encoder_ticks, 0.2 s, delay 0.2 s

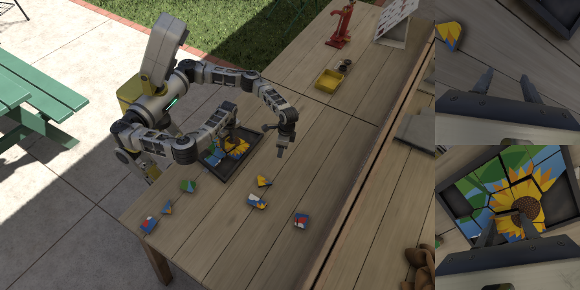R joints 104 3 -98 97 -77 81 -70, 352 69 59, 0 0 -100, 31 95 0, 52. L joints 91 18 -81 55 85 -98 51, 580 140 78, 1 0 -100, -24 97 0, 58. Torso joints 265. Base. Camera 785 -746 1173, -32 54 -78, 86 51 0
3232,2081,929,3148,1172,2969,1247,52,3083,2252,1129,2675,3016,932,2624,58,265,0,0,2048

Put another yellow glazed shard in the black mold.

3228,2077,924,3145,1169,2967,1255,43,3083,2252,1129,2675,3016,932,2624,58,265,0,0,2048
